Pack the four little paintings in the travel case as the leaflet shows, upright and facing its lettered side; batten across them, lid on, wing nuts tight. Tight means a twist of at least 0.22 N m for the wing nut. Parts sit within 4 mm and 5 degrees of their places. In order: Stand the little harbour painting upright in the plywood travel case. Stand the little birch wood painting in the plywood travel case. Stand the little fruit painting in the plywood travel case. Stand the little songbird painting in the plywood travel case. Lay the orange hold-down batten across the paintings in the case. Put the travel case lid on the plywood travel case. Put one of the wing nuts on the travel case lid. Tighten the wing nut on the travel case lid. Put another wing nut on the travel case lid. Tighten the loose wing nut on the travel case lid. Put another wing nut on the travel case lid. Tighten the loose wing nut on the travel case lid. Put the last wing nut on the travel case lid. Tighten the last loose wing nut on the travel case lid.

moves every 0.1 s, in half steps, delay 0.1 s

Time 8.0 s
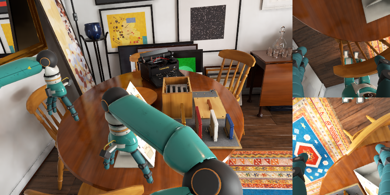C526 R475622372500600499414500550126t500425646i512574647m488574647e520576313 L404609445500600500586500450126t500575645i512426647m488426647e334571426

hold
R500496500 L500496500
R500486500e505506509 L499486498e503506509
R499472498e509504514 L499472498e505502513
R500462500e506492513 L500460500502500499500e504490511
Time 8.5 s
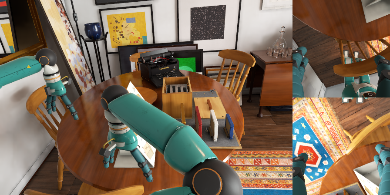C526 R475619372500600499413500550126t500425646i512574647m488574647e520576314 L403606444500600500586500450126t500575645i512426647m488426647e334571427

R500452500502500499500e504482511 L500450500e506480506
R499446498e501476510 L499444498e508474504
R499448498e499470509 L499446498e506468500
R500450500e498466505 L500450500500500500500e506464498
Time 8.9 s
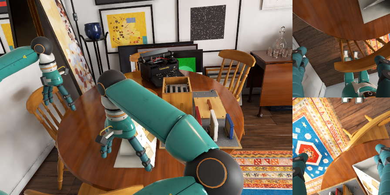C526 R475608371500600500413500550126t500425646i512574647m488574647e521573316 L403595444501600501586500449126t500575645i512426647m488426647e336567428

R500452500e497464503 L500454500e503464497
R499454498501500497500e496462499 L499454498502500499500e501460496
R499452498e495460498 L499452498e502458493
R499452498e492460496 L497452499e501456491
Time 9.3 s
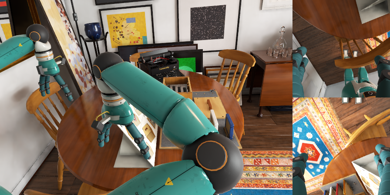C526 R475598371501600501413500550126t500425646i512574647m488574647e520565317 L403584444501600502586500449126t500575645i512426647m488426647e337559428

R500456500e492462496 L499454498e501458489
R500458500e492462494 L500458500e501458489
R499456498e489458493 L500454500e501456485
R499460498e489462491 L499460498e501458485
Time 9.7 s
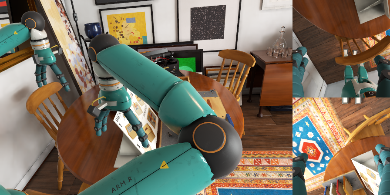C526 R475588371501600501413500550126t500425646i512574647m488574647e519556316 L403574444501600502586500449126t500575645i512426647m488426647e337549426

R500466500e489470493 L500466500e503466484
R501468502e487474494 L501470502e505468484
R501474502e485478493 L501478504e506470481
R501486504498500501500e484484491 L503490503498500501500e507476478
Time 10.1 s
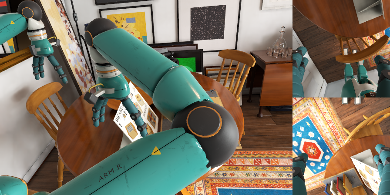C526 R475580371501600501413500550126t500425646i512574647m488574647e516549315 L403567444501600502586500449126t500575645i512426647m488426647e338541422

R502502506497500503500e489502499 L504504505e511494488
R503510503e498514505 L502512506498500501500
hold
L500494500500500500500
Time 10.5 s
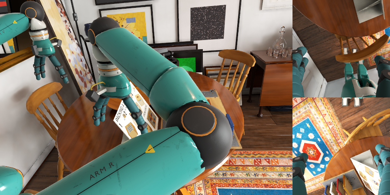C526 R475581372499600499413500550126t500425646i512574647m488574647e514549314 L404568445500600499586500450126t500575645i512426647m488426647e340539419

hold
hold
R500498500
B500498501
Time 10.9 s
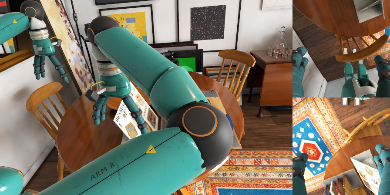C526 R475580372500600500413500550126t500425646i512574647m488574647e514549314 L403567445500600500586500450126t500575645i512426647m488426647e340539420

B501496502
B501495504
B501493505
B502491506
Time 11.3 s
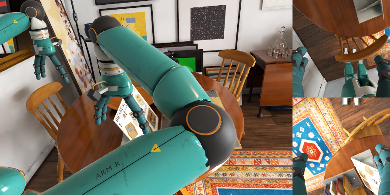C526 R476580372500600500413500549126t500425646i512574647m488574647e515549315 L404567444500600500587500450126t500575645i512426647m488426647e341539419

B502490506
B502489507
B503487509
B503485510
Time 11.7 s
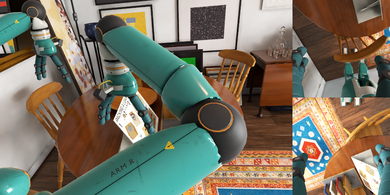C526 R479580372500600500412500547126t500425646i512574647m488574647e519549316 L406567443500600500588500452126t500575645i512426647m488426647e343539416

B503484511
B504482512
B504480513
B504479514
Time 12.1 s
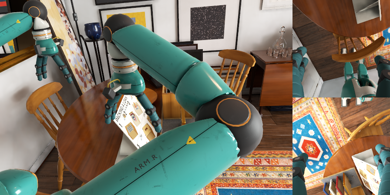C526 R484580373500600500410500544126t500425646i512574647m488574647e526549318 L408567441500600500589500455126t500575645i512426647m488426647e346539413

B505478515
B505477515
B505475516
R500500500 B505474518
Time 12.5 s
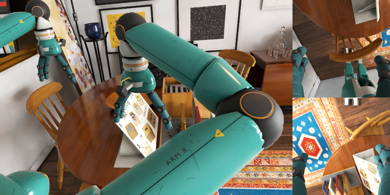C526 R491580375500600500409500540126t500425646i512574647m488574647e534549321 L411567439500600500591500459126t500575645i512426647m488426647e350539408

B506472519
B506471519
B506470520
B507469521
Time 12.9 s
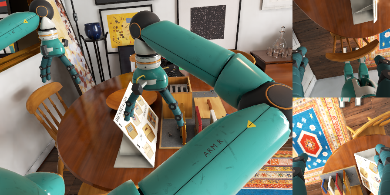C526 R498580376500600500406500535126t500425646i512574647m488574647e545549325 L416567437500600500593500464126t500575645i512426647m488426647e356539402

B507468521
B507467522
B507466522
B508465523
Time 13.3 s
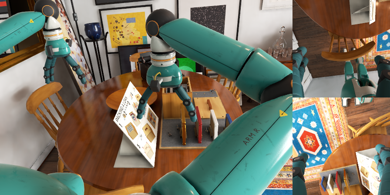C526 R507580379500600500404500529126t500425646i512574647m488574647e557549331 L421567434500600500596500471126t500575645i512426647m488426647e364539396

B508464524
B508464525
B508462525
B508462525
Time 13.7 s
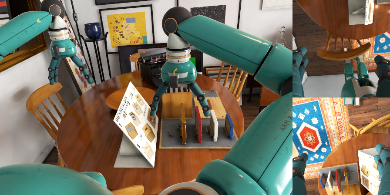C526 R517580383500600499402500522126t500425646i512574647m488574647e570549339 L427567432500600500597500478126t500575645i512426647m488426647e373539389

B508461526
B508461526
B509460526
B509460527
